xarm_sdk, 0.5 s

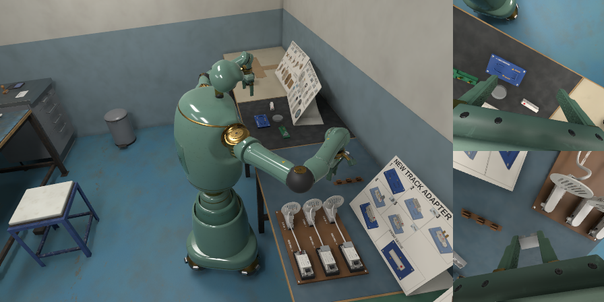R 445 -401 162, 3 1 -100, -90 -43 -3, 32. L 422 439 214, 0 -1 -100, 0 100 -1, 110. Base. Camera -226 -1116 1055, 22 75 -62, 93 -35 -10
right.set_servo_cartesian([444.8, -400.6, 161.5, -178.1, -0.3, -64.3])
right.set_gripper_position(251)
left.set_servo_cartesian([421.9, 438.7, 213.6, -179.6, -0.1, 179.9])
left.set_gripper_position(850)
base.move(0.0, 0.0, 0.0)

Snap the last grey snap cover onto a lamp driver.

right.set_servo_cartesian([373.4, -479.7, 182.4, -177.2, -0.2, -20.1])
right.set_gripper_position(152)
left.set_servo_cartesian([421.6, 438.6, 213.9, -179.7, 0.0, 179.9])
base.move(0.1, 0.2, 0.0)
